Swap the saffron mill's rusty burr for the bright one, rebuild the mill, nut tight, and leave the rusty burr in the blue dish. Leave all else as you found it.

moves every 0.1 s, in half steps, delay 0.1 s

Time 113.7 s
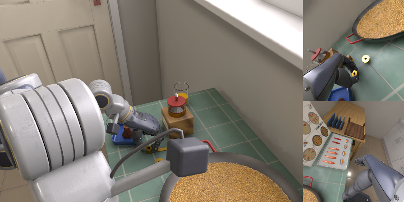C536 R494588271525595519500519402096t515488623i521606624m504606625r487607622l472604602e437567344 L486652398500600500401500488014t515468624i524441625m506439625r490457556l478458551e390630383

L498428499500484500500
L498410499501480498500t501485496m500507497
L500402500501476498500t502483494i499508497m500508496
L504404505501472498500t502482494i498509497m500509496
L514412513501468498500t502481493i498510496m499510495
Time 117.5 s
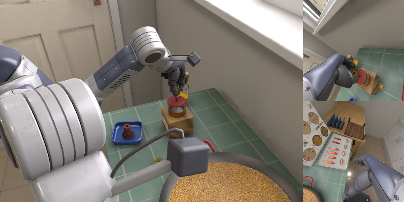C536 R494588271525595519500519402096t515488623i521606624m504606625r487607622l472604602e437567344 L511616421504600506458507410013t515467624i523441626m505439625r490457556l478458551e437617400

L498498503
hold
L495500501
L492498498
L493498496
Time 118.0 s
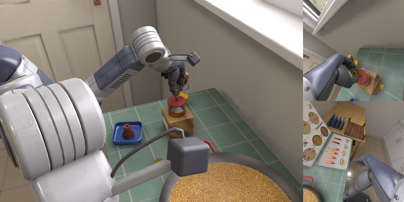C536 R494588271525595519500519402096t515488623i521606624m504606625r487607622l472604602e437567344 L510616422504600506458507410013t515467624i523441626m505439625r490457556l478458551e437617401

L495498493
L498498492
L500500493
L500502496
L498502496
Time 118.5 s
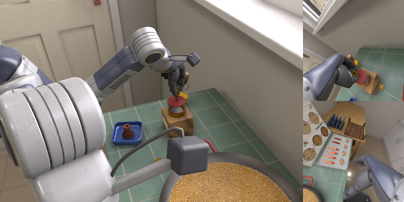C536 R494588271525595519500519402096t515488623i521606624m504606625r487607622l472604602e437567344 L510617422504600506458508410013t515467624i523440626m505438625r490457556l478458551e437617400

hold
hold
L499498495
L500498493
L501498494
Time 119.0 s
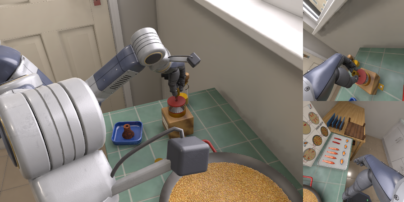C536 R494588271525595519500519402096t515488623i521606624m504606625r487607622l472604602e437567344 L510617421504600506458507410013t514467624i523440626m505438625r490457556l478458551e437617400

L503498495
L503498499
L502498501
L498496503
L495496504
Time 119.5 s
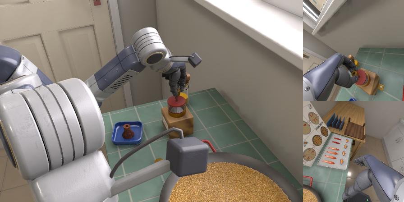C536 R494588271525595519500519402096t515488623i521606624m504606625r487607622l472604602e437567344 L511617422504600506458507410013t514467624i523441626m505438625r490457556l478458551e437617400

L494498503
L493500500
L491500499
L490498497
L491498495
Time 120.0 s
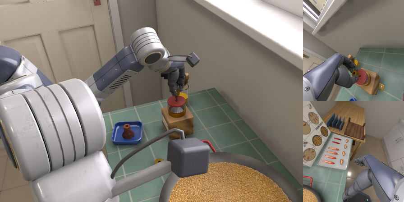C536 R494589271525595519500519402096t515488623i521606624m504606625r487607622l472604602e437567344 L510617422504600506458507410013t515467624i523440626m505438625r490457556l478458551e436618400

L493500492t501483494i499511495
L496500491
L499498490
L501498491
L502500492i497510497m501512495
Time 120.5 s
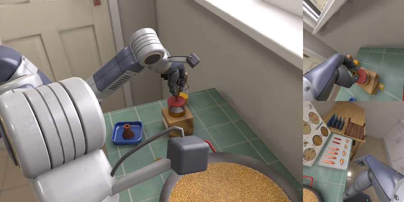C536 R494588271525595519500519402096t515488623i521606624m504606625r487607622l472604602e437567344 L510617421504600506458507410011t515466624i525442624m505438625r490457556l478458551e436618400

L500500496
L498502499
hold
hold
hold
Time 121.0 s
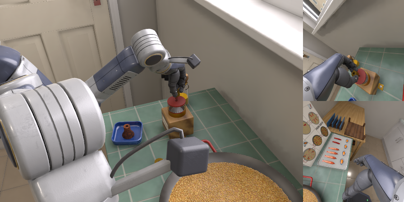C536 R494588271525595519500519402096t515488623i521606624m504606625r487607622l472604602e437567344 L510618422504600506458507410012t514466624i524442625m507437626r490457556l478458551e436618400

L496502500
L496506500
L498506496t503484495i498508497m499513494
L498506492
L496504495
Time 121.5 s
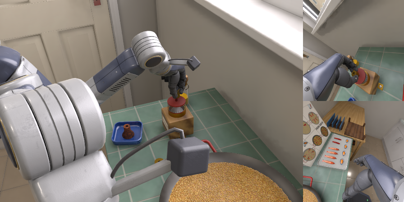C536 R494588271525595519500519402096t515488623i521606624m504606625r487607622l472604602e437567344 L510619421504600506458507410011t515466624i524442625m506437625r490457556l478458551e435618400

L495502501
L496504500
L498506496
hold
hold
L501500498
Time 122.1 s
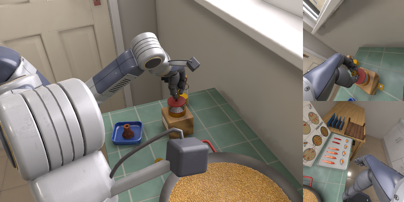C536 R494588271525595519500519402096t515488623i521606624m504606625r487607622l472604602e437567344 L510619422505600507458508410011t516466624i524442625m506438625r490457556l478458551e435618400

L501498498
L497498498
L492498498
L496498495
L500500493e501496505
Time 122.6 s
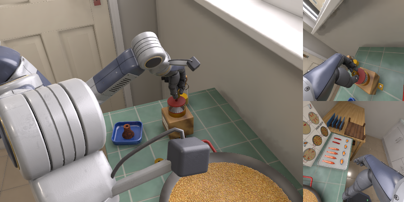C536 R494588271525595519500519402096t515488623i521606624m504606625r487607622l472604602e437567344 L510619422504600506458507410011t516466624i524442625m506438625r490457556l478458551e435618400

L499500497
L496500502
L495500497
L493502492
L495504493
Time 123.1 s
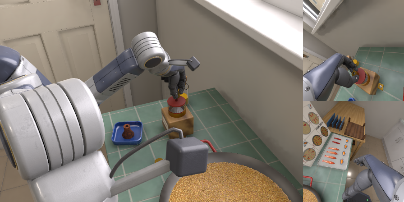C536 R494588271525595519500519402096t515488623i521606624m504606625r487607622l472604602e437567344 L510619422504600506458508410011t516466624i524442625m506438625r490457556l478458551e435618400

L496506495
hold
hold
hold
L494502494
L493498496
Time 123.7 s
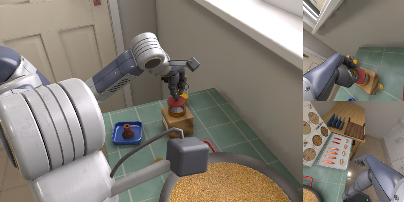C536 R494588271525595519500519402096t515488623i521606624m504606625r487607622l472604602e437567344 L510619422505600507458508410011t517466624i524442625m506438625r490457556l478458551e435618400

L499498495t499485495
L503498495
L498498499
L492500502
L495500497
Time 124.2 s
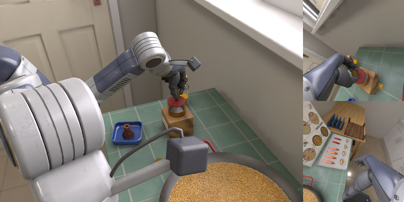C536 R494588271525595519500519402096t515488623i521606624m504606625r487607622l472604602e437567344 L510619422504600506457507410011t516466624i524442625m506438625r490457556l478458551e435618401

L498500492
L500500496
L501502503
L499504502
L497506498
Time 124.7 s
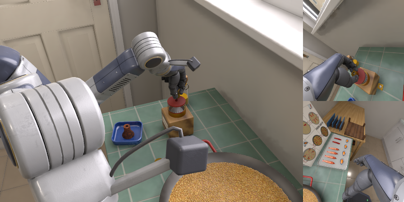C536 R493588271525595519500519402096t515488623i521606624m504606625r487607622l472604602e437567344 L510620422504600506458507410011t515466624i524443625m506438625r490457556l478458551e435618400

hold
hold
Lt501483494i498507498m499513494
hold
hold
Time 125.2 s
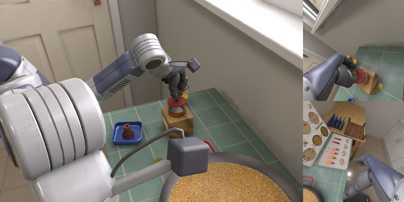C536 R494588271525595519500519402096t515488623i521606624m504606625r487607622l472604602e437567344 L510620422504600506458507410011t516466624i524442625m506438625r490457556l478458551e434618400

L497502498
L497508498
L497512498
L497512498t500488496i498506498m500510496
L497506498t500496499i499502499m500504499
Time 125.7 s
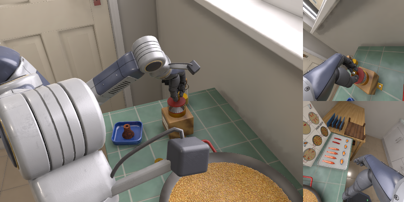C536 R494588271525595519500519402096t515488623i521606624m504606625r487607622l472604602e437567344 L510623422504600506458507410011t516466624i524442625m505438625r490457556l478458551e433619400

L497502498t500501500i500499500m500499500
Lt500502500i500498500m500498500
Lt500503500i500497500m500497500
Lt500504500i500497500m500497500
Lt500507500i500490499m501492499r500502504l501502502
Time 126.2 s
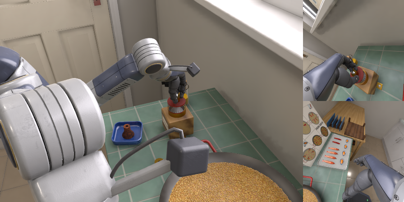C536 R494588271525595519500519402096t515488623i521606624m504606625r487607622l472604602e437567344 L510623421504600506458507410018t516469624i524438626m505434626r490457556l478458551e433619400

Lt499506500i499490499m501492499r500501503l500501502
Li499493500m501496500r500502507l500502505
Li500499500m500502500r500501504l500501504
Lt500501500r500500504
Li500502500m500502500r500500502l501500502
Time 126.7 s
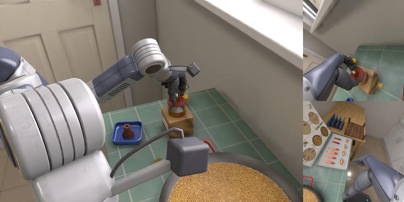C536 R494588271525595519500519402096t515488623i521606624m504606625r487607622l472604602e437567344 L510623422504600506458507410032t515475624i524429625m506429625r490459562l478461556e433619400

Lr500500502
Lr500500502l500500502
Lr500500502
L497494498t500505500i500495500m500495500r500501501
L497480498t500506500i500494500
L496464495l501500501
L490450478497502501500
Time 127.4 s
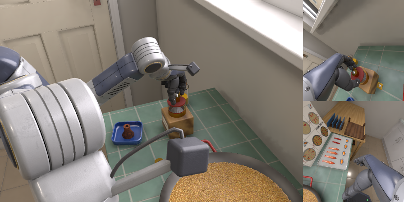C536 R494588271525595519500519402096t515488623i521606624m504606625r487607622l472604602e437567344 L510621421504600506458507410040t515480624i524426625m506426625r490460566l478461559e435618400

L479450456497506501500
L469488434498508503500
L464536419498508503500
L461560415496506502500
L461564415496506502500
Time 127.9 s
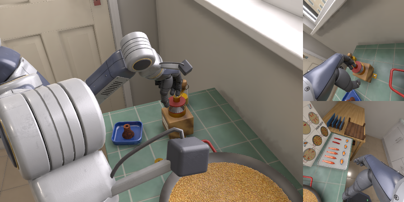C536 R494588271525595519500519402096t515488623i521606624m504606625r487607622l472604602e437567344 L503619406503600504452505412042t515482624i524425625m506425625r490460566l479461560e431622395

L460564417496508502500
L463566421496508502500
L469574434496506502500
L477580452498504503500
L486568473
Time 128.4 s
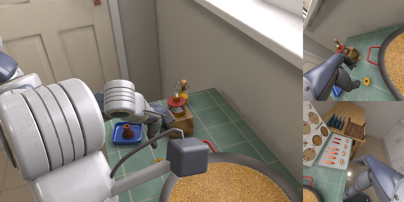C536 R494588270525595519500519402096t515488623i521606624m504606625r487607622l472604602e437567344 L494639386501600501447501415042t515482624i524425625m506425625r490460566l479461560e416628389

L495546488
L498522496
hold
hold
hold
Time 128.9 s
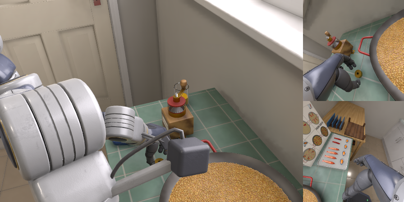C536 R494588271525595519500519402096t515488623i521606624m504606625r487607622l472604602e437567344 L493647383500600501447500415042t515482624i524425625m506425625r490460566l479461560e413629389

L501512503
L502524504t500498500i500503500m500502500
L501530503t500495500i500502500l500500499
L500528500t500498500i500502500l500501500
L498516499t500495500i500502500m500502500l500500499
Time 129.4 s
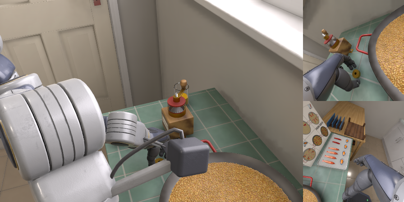C536 R494588271525595519500519402096t515488623i521606624m504606625r487607622l472604602e437567344 L494653384500600500447500415037t515478624i524427625m506427625r490460566l479461559e411629389

Lt500501500i500501500m500501500l500500501
Ll500500501
Lt500497500i500503500m500504500l500500501
Li500504500
Li500504500m500504500l500500499
Lt500496500i500504500m500504500
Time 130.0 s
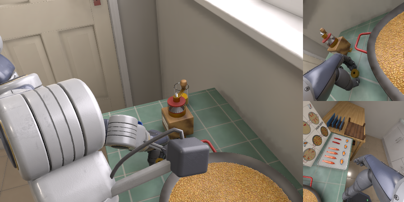C536 R494588271525595519500519402096t515488623i521606624m504606625r487607622l472604602e437567344 L494654384500600500447500415029t515475624i524431625m506431625r490460566l479461560e410629389

Li500504500m500505500
Lt500497500i500504500m500505500
Li500501500m500501500
Lt501491498i499503499m500503498r500500498l501500499
Lt501484495i499506498m500506497r500500497l501500497
Lt501483495i499507498m500507497r500500497
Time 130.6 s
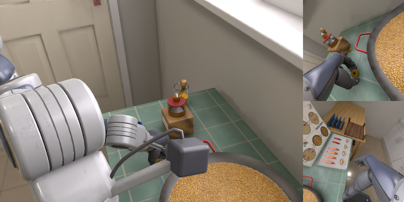C536 R494588271525595519500519402096t515488623i521606624m504606625r487607622l472604602e437567344 L494654384500600500447500415023t516472624i524434625m506435625r490460564l479461558e410629389

Lt501483495i499509498m500508497r500500497l501500497
Lt501484496r500500497
Lr500500497l500500498
Lr500500497l500500498
Lt501487496i499507498m500507498l500500498
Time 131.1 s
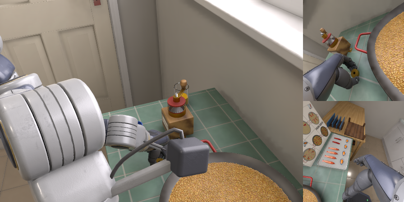C536 R494588271525595519500519402096t515488623i521606624m504606625r487607622l472604602e437567344 L494654384500600500447500415022t515471624i524434625m506435625r491460559l479461554e410629389

L498496499t501489497i499506498m500506498r500499498l500499498
L498484499
L499466502500498500500r499499499l500499499
L503438511500490500500r499499499l500499499e542492508
L509418521500482500500t501488497e563484511
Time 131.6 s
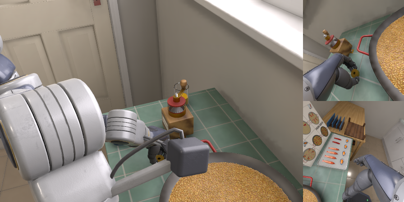C536 R494588271525595519500519402096t515488623i521606624m504606625r487607622l472604602e437567344 L494647385500600500450500414022t515472624i524434625m506435625r490459557l478459552e414628389

L516416537500474500500t501486496i499507498m500507497r500499499l500499499
L521422552500468500500t501484495i499508498m500508497r500499499e570474492
L524434558500466500500r500498499e559478462
L523444555500468500500e552476442
L524448558500468500500e554470443
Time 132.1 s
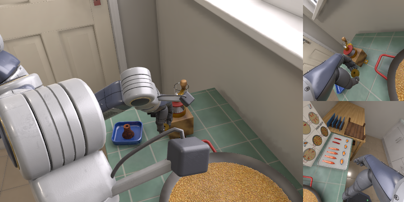C536 R494588271525595519500519402096t515488623i521606624m504606625r487607622l472604602e437567344 L500627398500600500476500403022t515471624i524434625m506435625r490457556l478458551e431622383

L525446561500466500500e561460455
L526444563502464501500e567450468
L526444566502462501500e569442480
L526452566503464499500e565442487
L526464563503466499500e556444491
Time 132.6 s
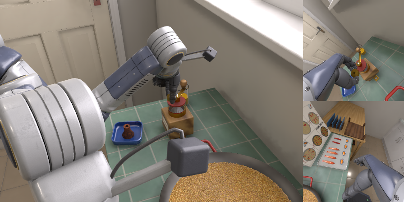C536 R494589271525595519500519402096t515488623i521606624m504606625r487607622l472604602e437567344 L508613416499600499510499400022t515471624i524434625m506435625r490457556l478458551e449608375

L518488545501474498500e536458486
L509514521501486498500e510482483
L501520505e497498485
L497510501
hold
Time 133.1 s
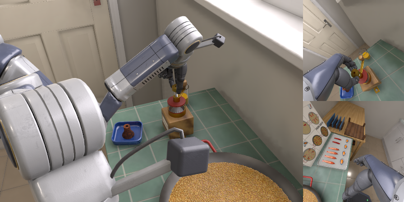C536 R494588271525595519500519402096t515488623i521606624m504606625r487607622l472604602e437567344 L510615422500600500522500402022t515471624i524434625m506435625r490457556l478458551e453603372

hold
hold
L499502497
L498506496501500498500t502484495e497500489
L497508498e497498485
L497508498e500498488
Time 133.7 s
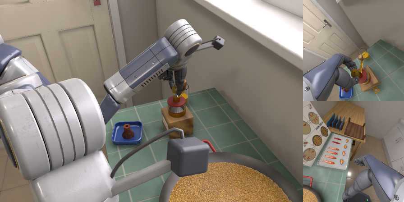C536 R494588271525595519500519402096t515488623i521606624m504606625r487607622l472604602e437567344 L510616422500600500522500402022t516471624i524434625m506435625r490457556l478458551e452603370

L498510499e499500495
L498512499
hold
L498508499
Li498509497
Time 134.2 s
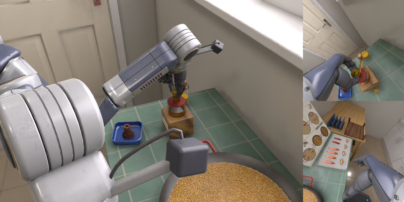C536 R494588271525595519500519402096t515488623i521606624m504606625r487607622l472604602e437567344 L510619422500600500522500402022t515471624i524434625m506435625r490457556l478458551e451604369

hold
L499498497500502500500t503482494i498511497m499510496
L499498497500514500500t503478492i498513496m499512495
L500500496500528500500t504476492i498514496
L499500497500542500500m500512495
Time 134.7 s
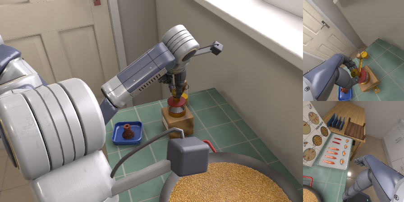C536 R494588271525595519500519402096t515488623i521606624m504606625r487607622l472604602e437567344 L510619422500600500512500401021t516470624i524434625m505435625r490457556l478458551e449606369

L499500497500554500500t502477492
L499502497500576500500t501479493i498513496
L499502497500596500500t501481493i498512496m501510496
L497502498498604499500t501483495i498511497m501509497
L497500498498606499500t501484495i498510497
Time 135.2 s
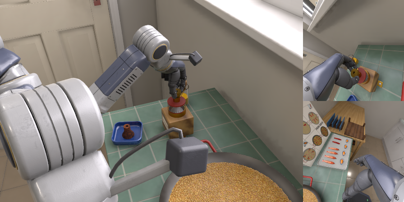C536 R494588271525595519500519402096t515488623i521606624m504606625r487607622l472604602e437567344 L510619422500600500441500419020t516470624i524435625m506435625r490457556l478458551e440616373

L498502499500606500500t501484495i498509497
L498502499500606500500t501485496m500508497
L497500498498606499500t501485496i498508498
L498502499498608499500t501484495i498509498
L498502499500608500500t501483495m501508497e541470554
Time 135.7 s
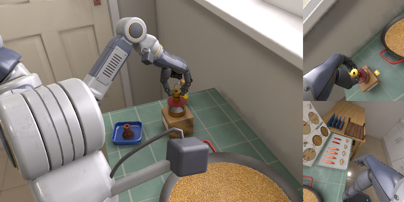C536 R494588271525595519500519402096t515488623i521606624m504606625r487607622l472604602e437567344 L510619422500600500400500506021t516471624i524435625m505435625r490457556l478458551e442615385

L498500499500602500500
L498500499498584499500
L497500501498566499500t500484495
L498500499500558500500
L500498500500556500500t499485496i498508498m500507498e501480563
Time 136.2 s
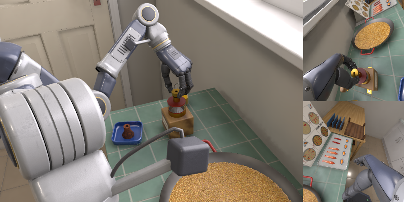C536 R494588271525595519500519402096t515488623i521606624m504606625r487607622l472604602e437567344 L510619423500600500431500573021t517471624i524435625m506435625r490457556l478458551e450607398

L500498500500554500500e483486589
L500500500500552500500t499485496m500506498e478480594
L498500499500552500500t499487496i498507498m500505498e484468583
L500500500500552500500t499491498i499505499m500503499e493458572
L500502500500552500500t500498500i500501500m500501500e501450563
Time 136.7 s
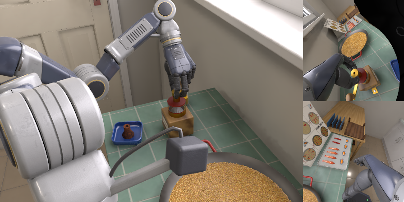C536 R494588271525595519500519402096t515488623i521606624m504606625r487607622l472604602e437567344 L510619423500600500476500597022t517471624i524435626m506435625r490457556l478458551e446600420

L500500500500538500500t500501500i500499500m500499500e499454553
L497502501500498500500t500502500i500498500m500498500e481488537
L496502500500454500500t499503500i500497500m500496500e461530515
L497500498500420500500t499505500i500496500m500494500r500501501l500500501
L497498498500402500500i499496500m501495500r500502504l500501504
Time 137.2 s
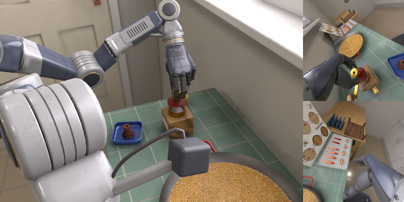C536 R494588271525595519500519402096t515488623i521606624m504606625r487607622l472604602e437567344 L510619423499600500461500592030t516475624i524430626m506431625r490457556l478458551e439601427

L496496495500394500500t499503500r500501503l500501503
L496496495501394498500i500499500r500501506l501502505
L498498496501394498500l500500503
L499498495500394500500r500500504l500500503
L499498495500396500500r500500502
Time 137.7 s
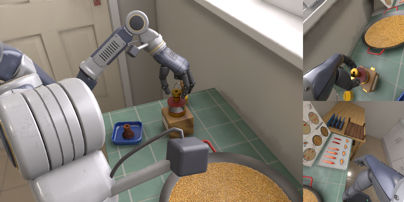C536 R494588271525595519500519402096t515488623i521606624m504606625r487607622l472604602e437567344 L510619423500600499401500516036t516478624i524428626m507428626r490459563l478460557e427617416

L500498496500396500500r500500502
L500500496502394501500l501500501
L499500495502394501500r500501501
L500498496502394501500r500501501
L502498497502394501500l500501501
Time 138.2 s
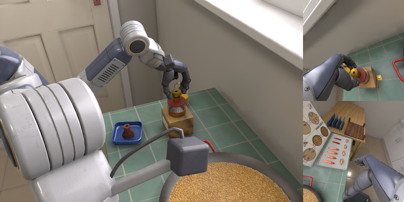C536 R494588271525595519500519402096t515488623i521606624m504606625r487607622l472604602e437567344 L510619422501600499432500426036t516478624i524428626m507428626r490460566l479460559e432618406

L502498497501394503500
L502496497501402503500e567464456
L500496496502422501500e558472425
L499498495502442501500e545476411
L499500495501450503500e540472415
